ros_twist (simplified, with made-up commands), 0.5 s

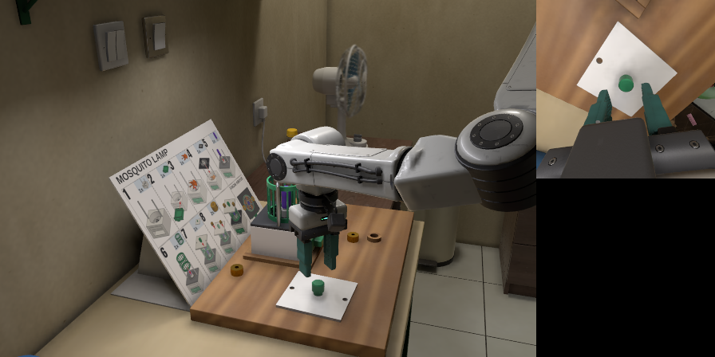R 726 -41 858, 0 -1 -100, -93 -37 1, 42. Base. Camera 857 765 1359, -5 -93 -37, -100 6 -3

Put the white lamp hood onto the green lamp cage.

twist: {linear: {x: -0.002, y: 0.002, z: -0.056}, angular: {x: 0.02, y: 0.00, z: 0.00}}
gripper: {position: 0.042}
cmd_vel: {linear: {x: 0.000, y: 0.000}, angular: {z: 0.000}}
